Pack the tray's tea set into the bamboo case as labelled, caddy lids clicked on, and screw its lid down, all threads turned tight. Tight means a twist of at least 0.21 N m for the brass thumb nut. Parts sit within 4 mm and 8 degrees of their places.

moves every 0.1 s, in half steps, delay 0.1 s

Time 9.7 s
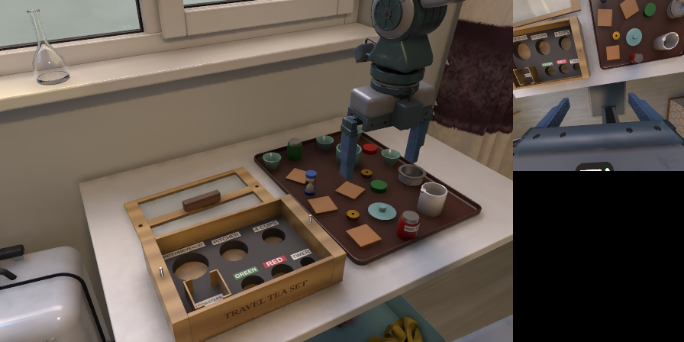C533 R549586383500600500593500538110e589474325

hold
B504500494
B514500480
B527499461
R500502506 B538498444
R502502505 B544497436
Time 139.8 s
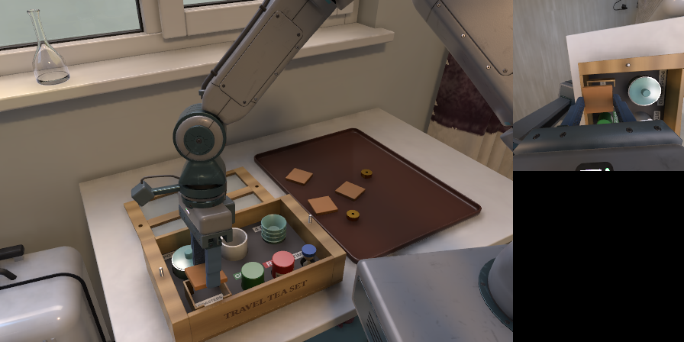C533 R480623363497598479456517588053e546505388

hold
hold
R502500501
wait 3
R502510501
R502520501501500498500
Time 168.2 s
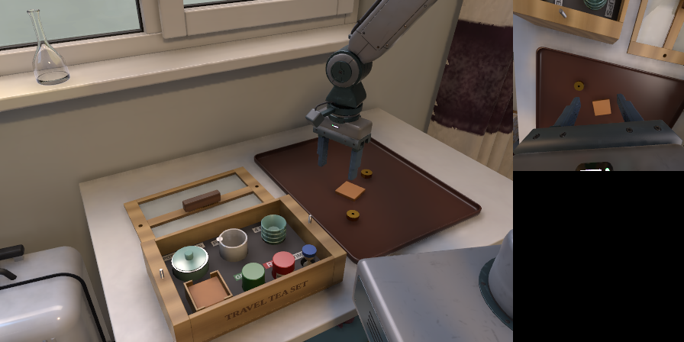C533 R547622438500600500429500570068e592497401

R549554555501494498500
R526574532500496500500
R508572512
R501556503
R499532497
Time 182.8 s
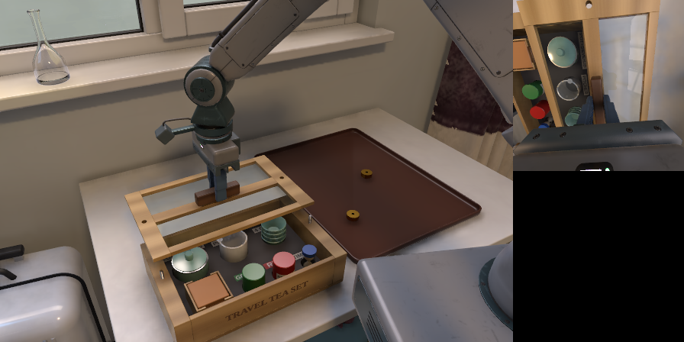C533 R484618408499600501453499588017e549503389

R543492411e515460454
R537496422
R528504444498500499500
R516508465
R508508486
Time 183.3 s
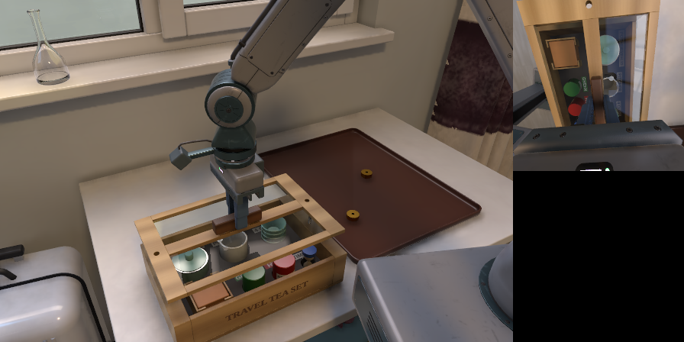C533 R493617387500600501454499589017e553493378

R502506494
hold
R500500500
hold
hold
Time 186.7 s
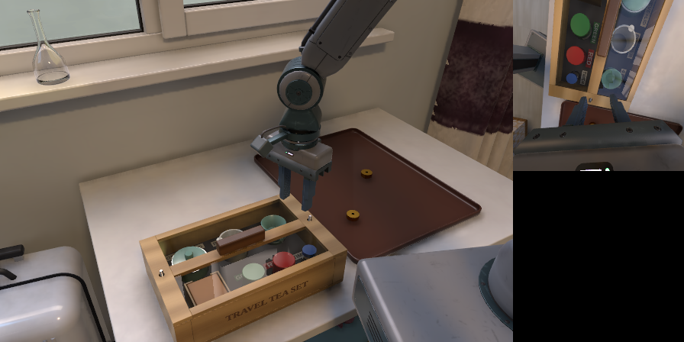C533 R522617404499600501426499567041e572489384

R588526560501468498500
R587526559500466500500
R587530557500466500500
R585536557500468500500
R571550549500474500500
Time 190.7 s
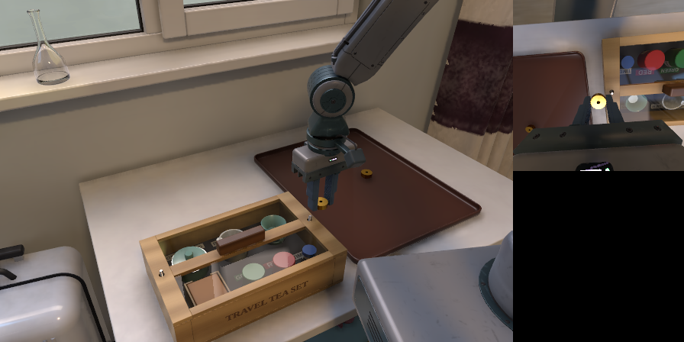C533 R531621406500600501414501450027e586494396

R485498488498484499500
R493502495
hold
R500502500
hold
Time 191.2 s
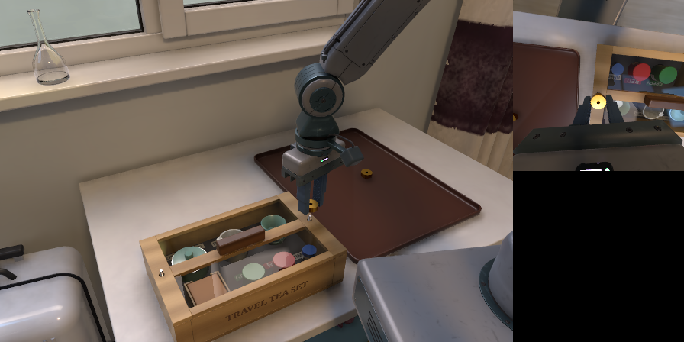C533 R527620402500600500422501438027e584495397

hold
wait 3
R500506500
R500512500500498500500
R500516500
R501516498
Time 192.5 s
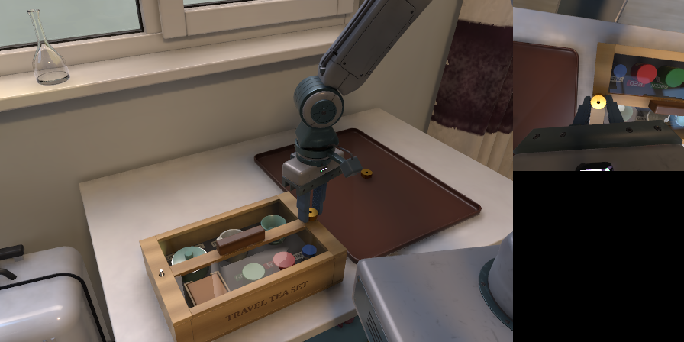C533 R527625402500600500422500437027e582497399

R500502500
R500504500500508500500
R500504500500546500500
R500504500500590500500
R500504500500612500500
R500504500500618500500
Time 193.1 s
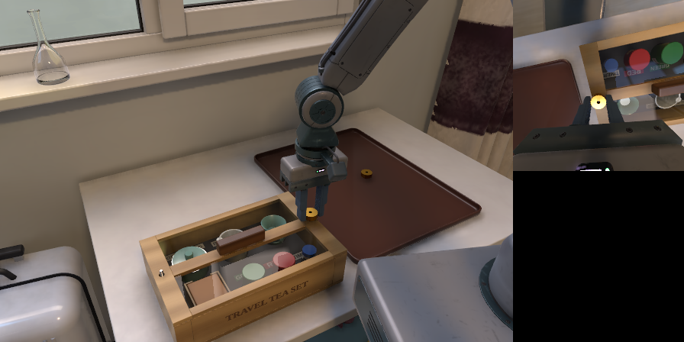C533 R527625402500600500403500475027e579496397

R502504501501618498500
R502504501501618498500
R500504500501618498500
R502504501501618498500
R502504501501618498500
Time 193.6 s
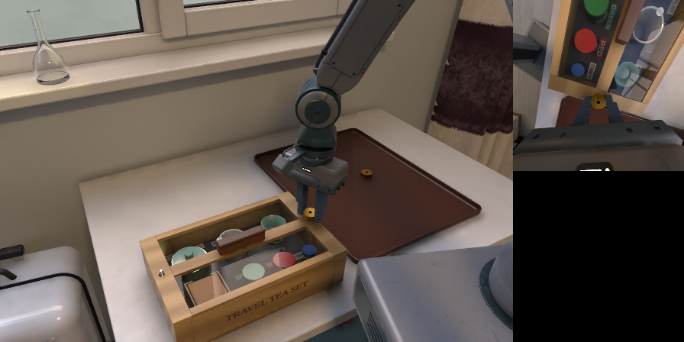C533 R527625402500600500429500571027e571491388

R502504501500618500500
R502504501500618500500
R502504501501618498500
R502504501501618498500
R501504503500618500500
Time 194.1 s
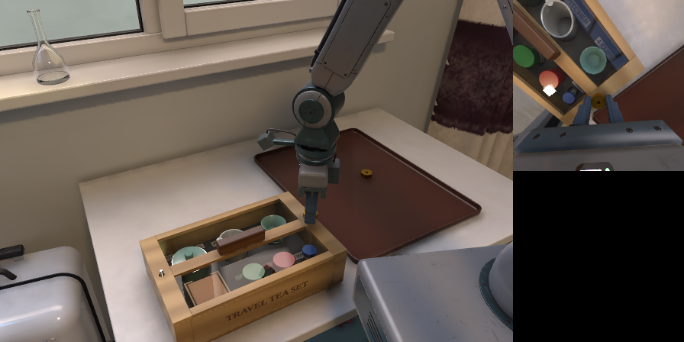C533 R527625402500600500526500597027e564489380

R501504503502618501500
R501504503503618499500
R501504503501618498500
R501504503500618500500
R501504503502618501500
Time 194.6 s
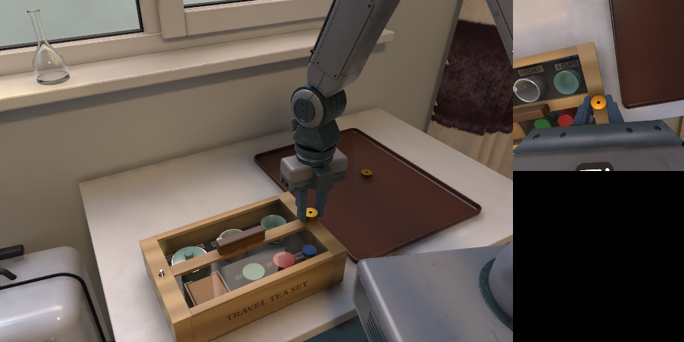C533 R527625402500600500597500526027e557489373

R501504503503618499500
R501504503500620500500
R503504503500620500500
R503504503502618501500
R503504503503618499500
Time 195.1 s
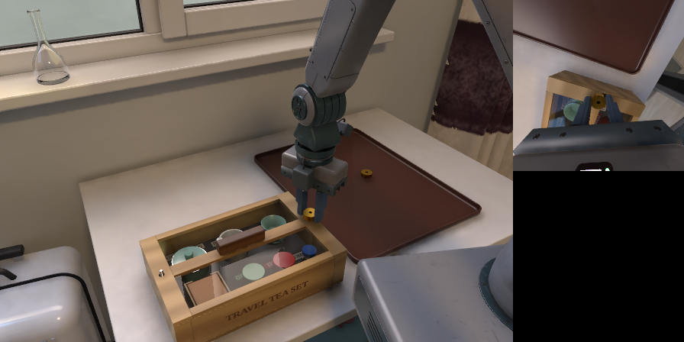C533 R527625402500600500571500429027e550489366

R503504503501618498500
R503504503501618498500
R503504503503618499500
R503504503503618499500
R503504503502618501500
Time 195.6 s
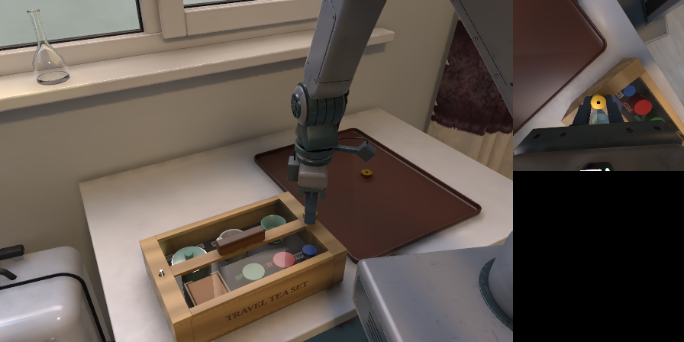C533 R527625402500600500474500403027e543492358

R503504503502618501500
R503504503503618499500
R503504503501612498500
R503504503501572498500
R503504503501530498500
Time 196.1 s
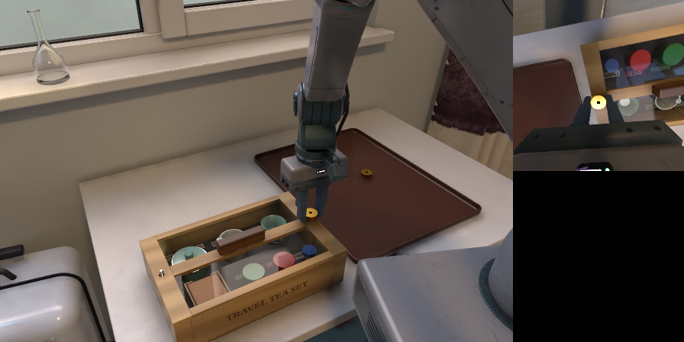C533 R526625402500600500405500469027e535496350

hold
hold
R503500503501500498513e492506493
R502498501501492498500e489506485
R500498500500452500500e500500496
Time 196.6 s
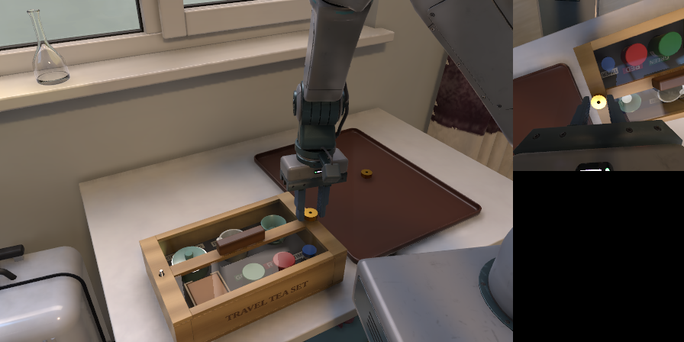C533 R527625402500600500403500474040e533497348

R499500497500406500500
R500500500500384500500
R500498500500378500500
R500500500500378500500
R500500500498378499500
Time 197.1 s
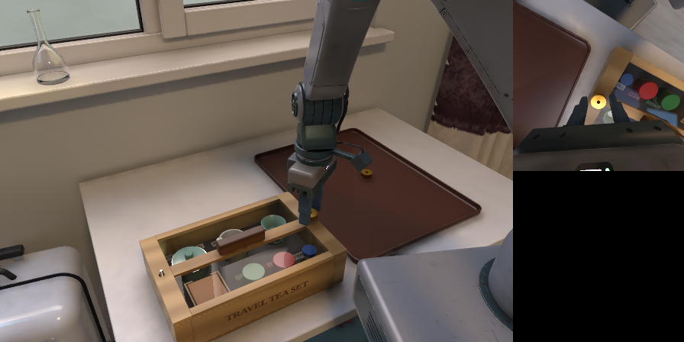C533 R527625402500600500458501409040e538494352

R500500500498378499500
R500500500500378500500
R500498500500380500500
R500498500498380499500
R500500500498378499500
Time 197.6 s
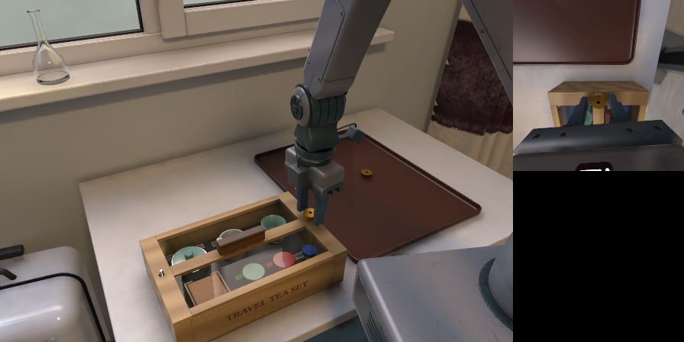C533 R527625402501600501562500421040e546490361

R502500501498378499500
R502500501498380499500
R500500500497380501500
R500500500499378502500
R502500501500378500500
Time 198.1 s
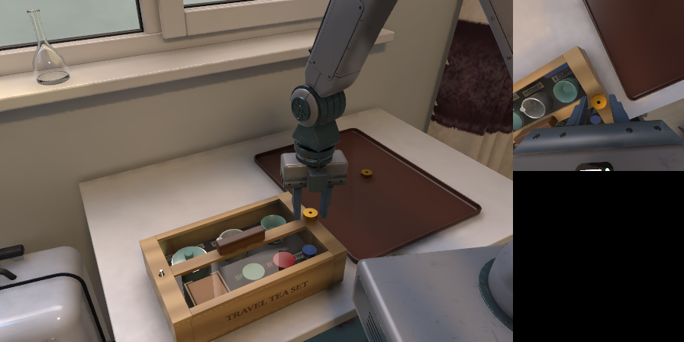C533 R527625402500600500598500519040e553489369

R500500500500380500500
R500500500498380499500
R500500500498378499500
R500500500500378500500
R500500500500380500500
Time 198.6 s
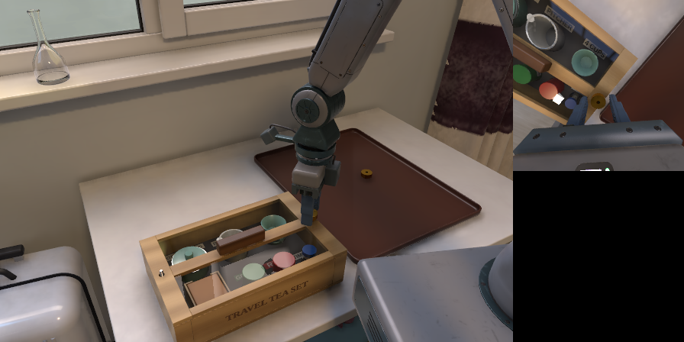C533 R527625402500600500527500596040e561489377

R503500499500380500500
R500500500500378500500e524506526
R500500500500378500500
R500502500498380499500
R503502499498380499500
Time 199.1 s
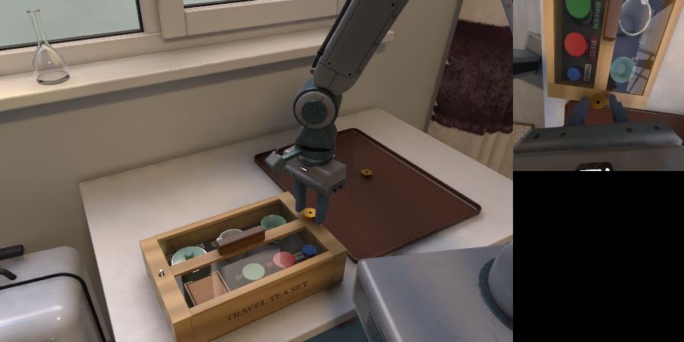C533 R527625402500600501427500568040e568490384

R500500500500378500500
R500500500499378502500
R500500500499378502500
R502500501500380500500e530516533
R501500498500380500500
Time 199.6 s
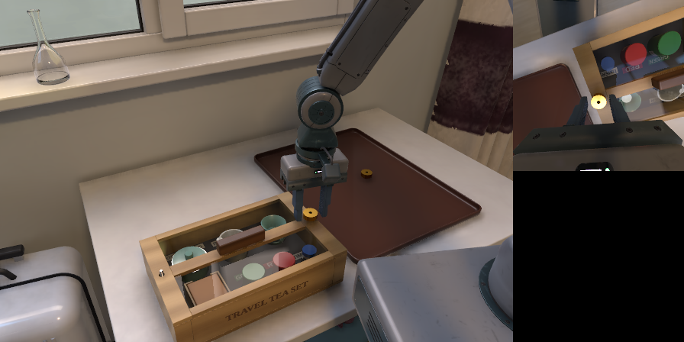C533 R527625402500600500406500466040e576494393

R499500497498386499500
R500500500498426499500
R499500502500472500500e514510514
R500500500
hold
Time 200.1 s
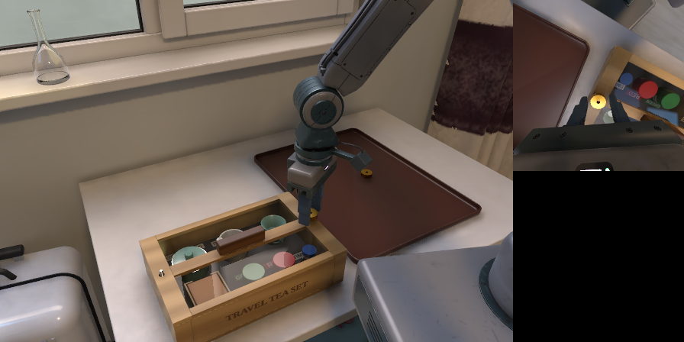C533 R527625402501600500447501415040e582498400

R500500500500500500474
hold
R500500500
hold
R500500500500510500500
R500500500500550500500
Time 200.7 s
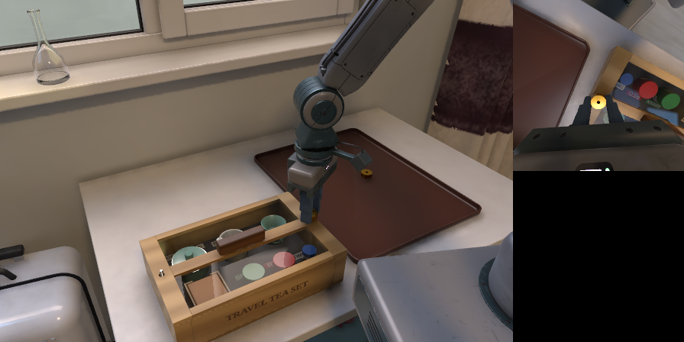C533 R527625402501600500447501415026e583498401

R500500500500594500500
R500500500500616500500
R500500500502620501500
R500500500503622499500
R500500500501622498500
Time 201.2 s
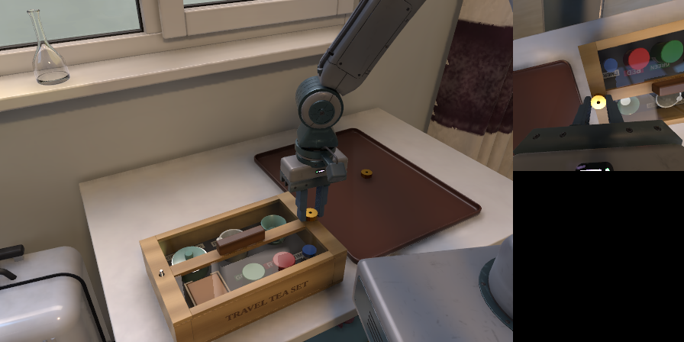C533 R527625402500600500403500477026e577494394

R500500500500622500500
R500500500500622500500
R500500500501622498500
R500500500500622500500
R500500500500622500500
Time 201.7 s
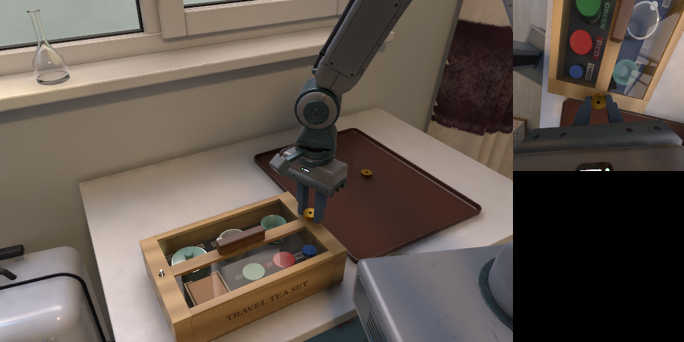C533 R527625402500600500435500576026e568490385

R500500500500622500500
R500500500500620500500
R500500500500620500500
R500500500501622498500
R500500500501622498500
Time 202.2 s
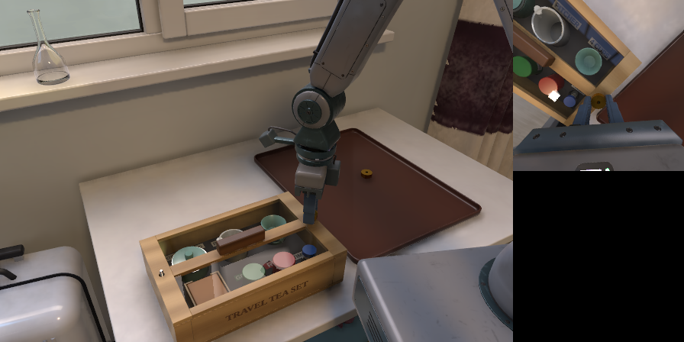C533 R527625402500600500538500592026e561489378

R500500500500622500500
R500500500502622501500
R500500500502620501500
R500498500502620501500
R500498500500622500500
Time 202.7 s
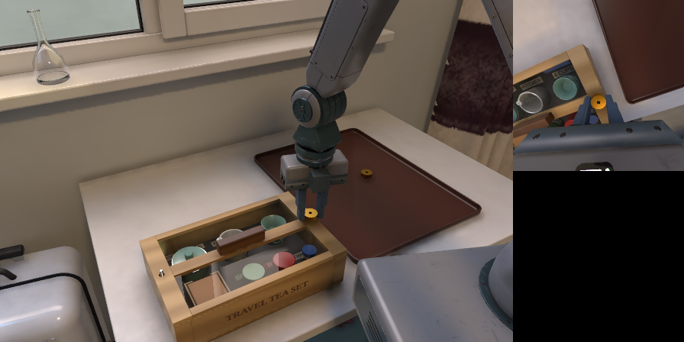C533 R527625402500600500600500508026e554489370

R502498501500622500500
R502498501500622500500
R502498501501622498500
R502498501501620498500
R502498501503620499500
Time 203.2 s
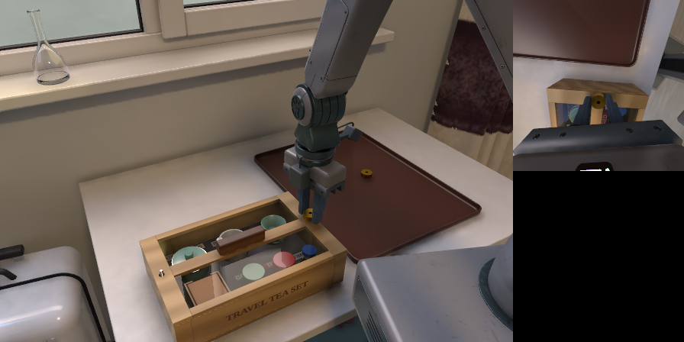C533 R527625402500600500552500414026e547490362

R502498501502622501500
R502498501502622501500
R502498501502622501500
R502498501503620499500
R502498501501620498500
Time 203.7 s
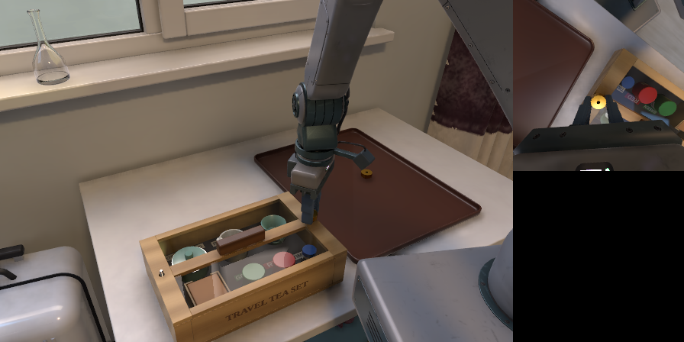C533 R527625402500600500448500415026e539493354

R502498501501614498500
R502498501503574499500
hold
hold
R502498501500500500500
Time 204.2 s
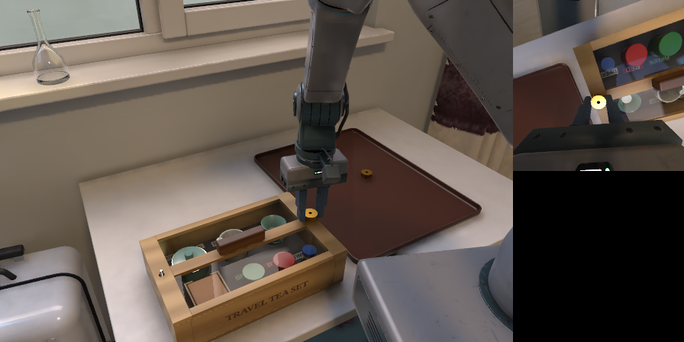C533 R526625402500600500403500475026e533497347

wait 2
R502498501500500500514
hold
R500500500
hold
R501502498500492500500
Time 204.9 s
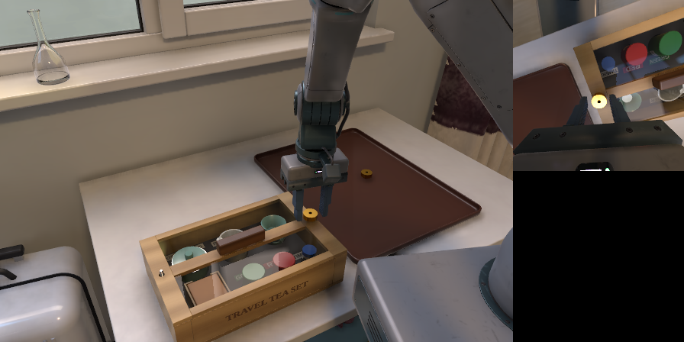C533 R527625402500600500403500475040e533497347

R501500498500450500500
R501500498498406499500
R500498500498382499500
R499500502500378500500
R500500500500378500500
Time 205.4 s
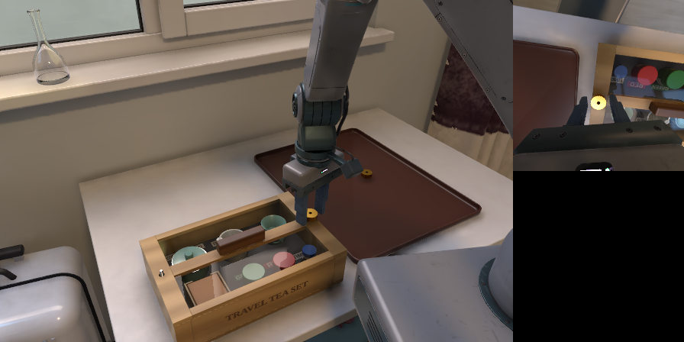C533 R527625401500600500431500428040e537494352

R500500500500378500500
R500498500500378500500
R500498500498380499500
R500500500498380499500
R502500501498378499500
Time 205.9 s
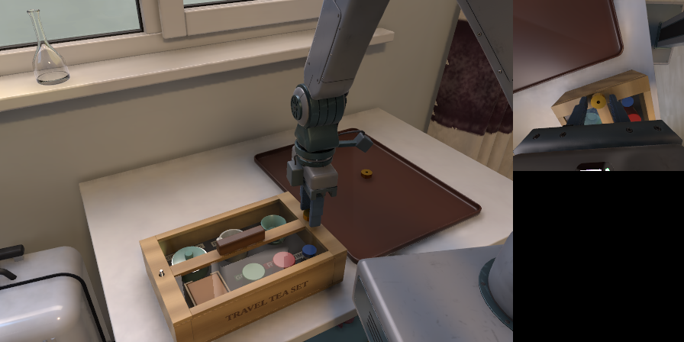C533 R527625402500600501533500406040e545491361

R502500501500378500500
R502500501500380500500
R500500500498380499500
R500500500498378499500
R500500500498378499500
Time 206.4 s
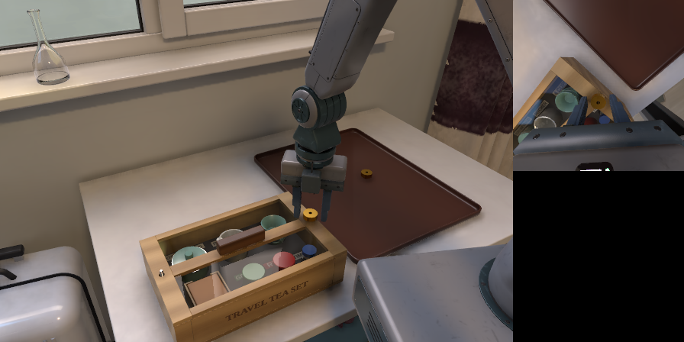C533 R527625402501600501599500487040e553489369

R500500500498380499500
R500498500500380500500
R500500500499378502500
R501500498498378499500e524502526
R500500500498380499500
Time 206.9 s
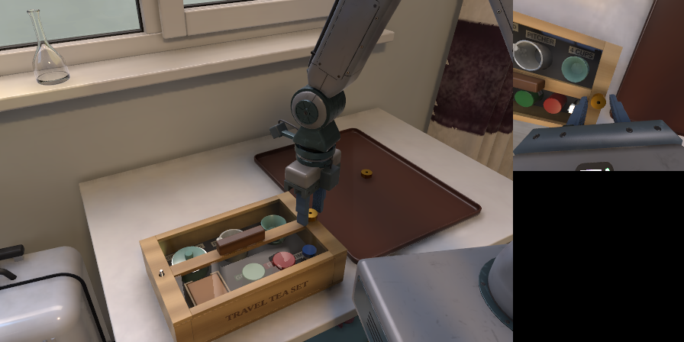C533 R527625402500600501557499582040e560489376

R500500500500380500500
R502500501500378500500
R501500498500378500500
R500500500498380499500
R500500500498380499500
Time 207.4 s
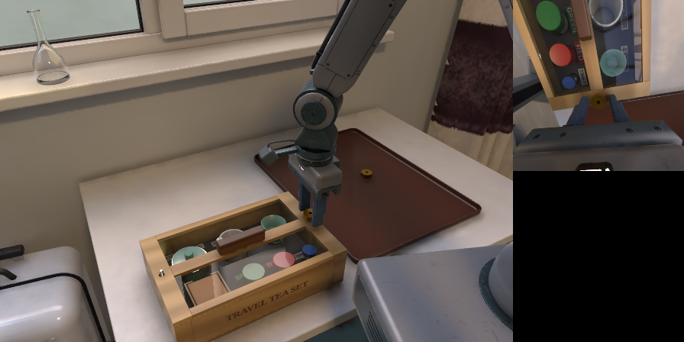C533 R527625402500600501452500588040e567490384

R500500500500378500500
R500500500499378502500
R502500501499378502500
R502500501498380499500e528516532
R501500498500380500500
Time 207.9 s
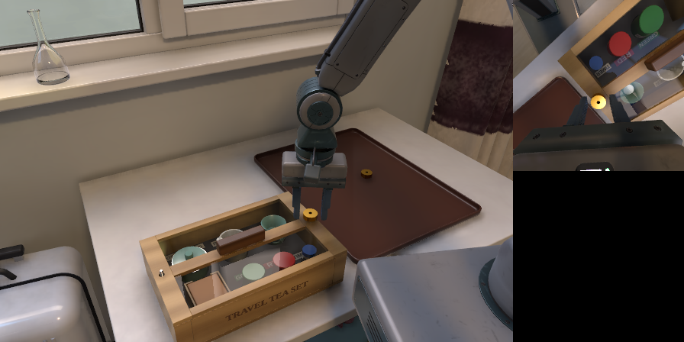C533 R527625402500600500400500498040e576494393

R499500497500378500500
R500500500500386500500
R499500502500428500500
R500500500500472500500
hold
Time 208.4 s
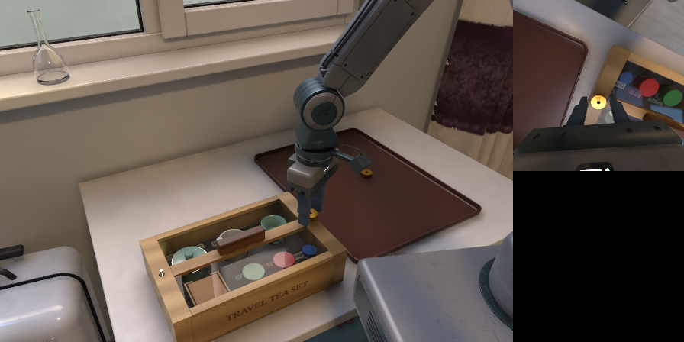C533 R527625402500600501445501417040e582498400

hold
hold
hold
R500500500500500500474
hold
hold
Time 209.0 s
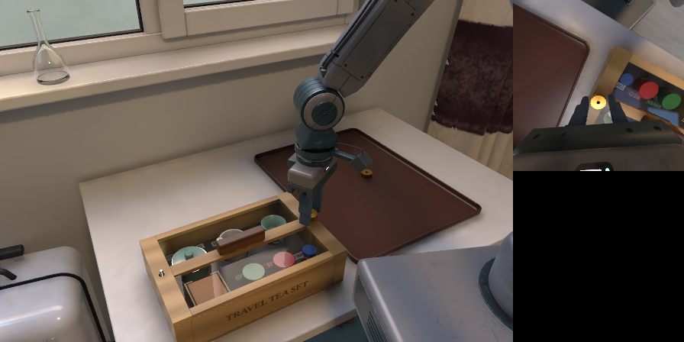C533 R527625402501600501446501416027e582498400

hold
R500500500500526500500
R500500500500574500500
R500500500500610500500
R500500500500620500500
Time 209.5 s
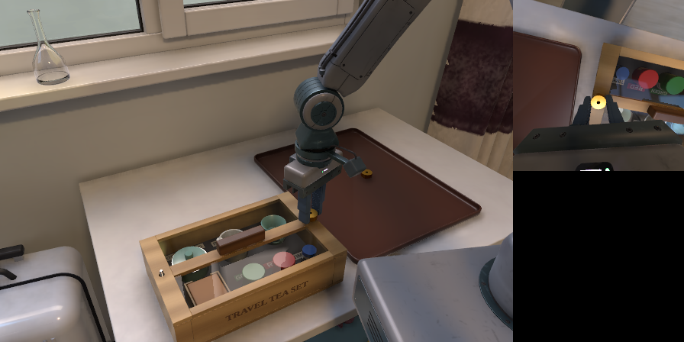C533 R527625402501600500421501438027e581497399

R500500500500620500500
R500500500500622500500
R500500500500622500500
R500500500503622499500
R500500500503622499500
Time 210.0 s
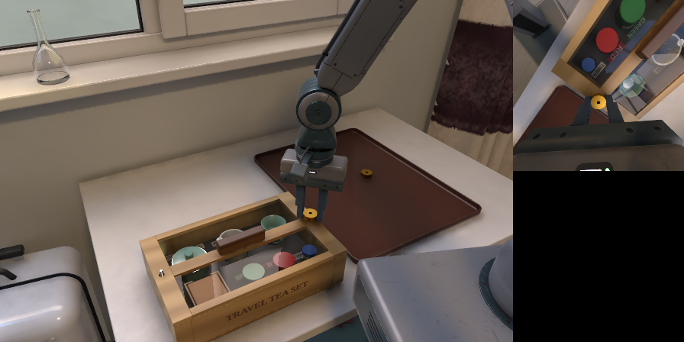C533 R527625402500600500409500542027e573492390

R500500500500622500500
R500500500500622500500
R502500501500622500500
R502500501500622500500
R502500501500620500500
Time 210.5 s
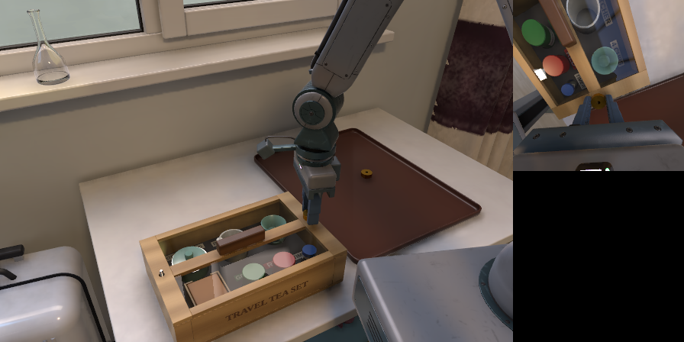C533 R527625402500600500496500600027e565490382

R502500501501620498500
R500500500501622498500
R500500500501622498500
R500500500502622501500
R502500501503620499500
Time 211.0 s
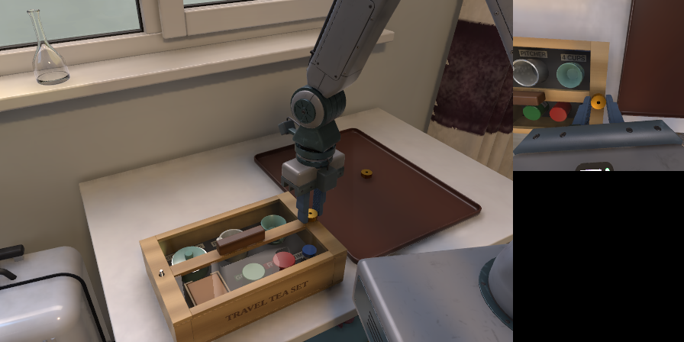C533 R527625402500600500587500549027e558489374

R502500501501620498500
R502500501500622500500
R500500500500622500500
R500500500503622499500
R500500500503620499500
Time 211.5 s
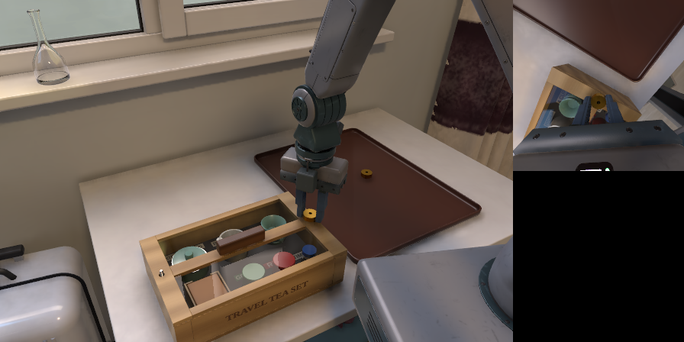C533 R527625402500600500583500445027e551489367

R500500500500620500500
R500500500500622500500
R500500500502622501500
R500500500502622501500
R500500500502620501500
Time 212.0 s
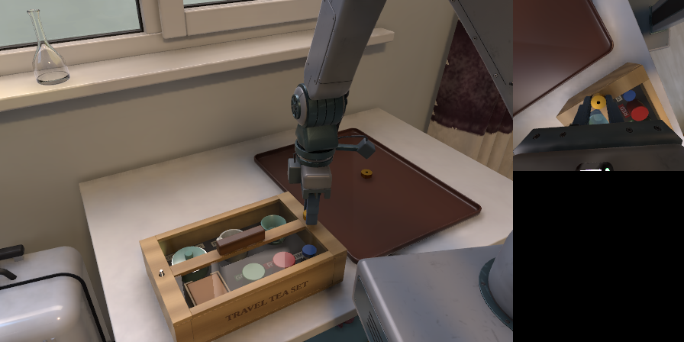C533 R527626402500600500489500401027e543492358

R500500500503620499500
R500500500503622499500
R500500500503622499500
R500500500502596501500
R500500500500548500500
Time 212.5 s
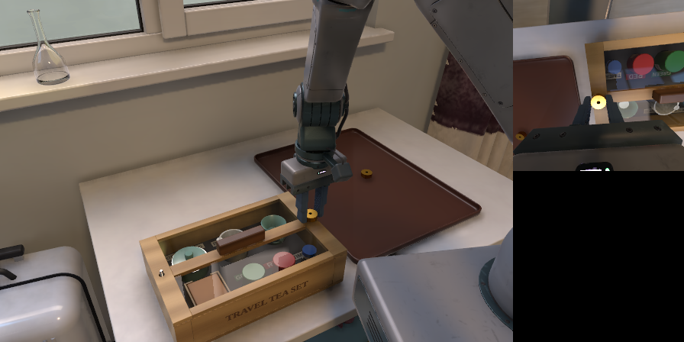C533 R526626402500600500407500463027e534496349

hold
hold
R500500500500500500513
R502500501
hold
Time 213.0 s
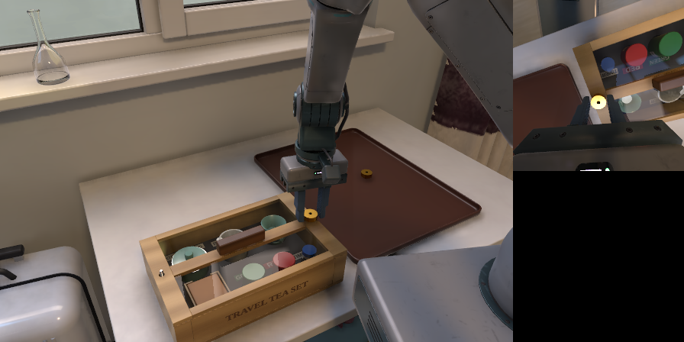C533 R526626402500600500403500475040e532497347

hold
R501500498501492498500
R501500498501450498500
R500500500500406500500
R501498503497384501500
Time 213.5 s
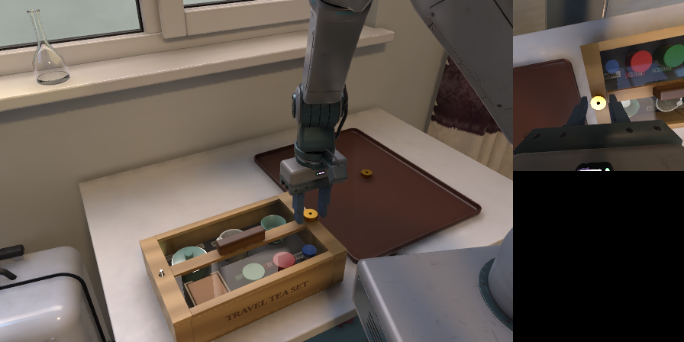C533 R527626401501600501412501453040e533497348

R501498503498380499500
R500500500500378500500
R500500500500378500500
R500500500498378499500
R500500500498378499500
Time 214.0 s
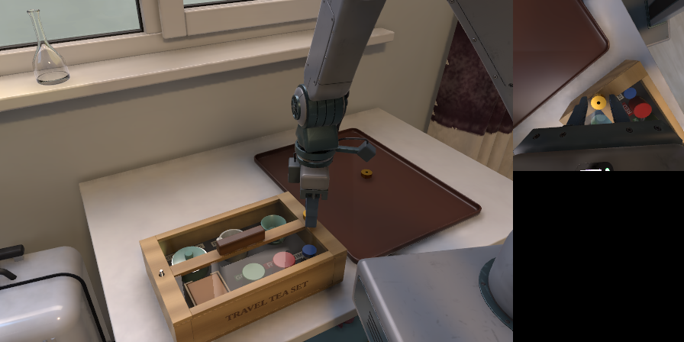C533 R527626402501600501501501400040e542492357

R500500500499378502500
R500498500499380502500
R500498500498380499500
R500500500498378499500
R500502500500378500500
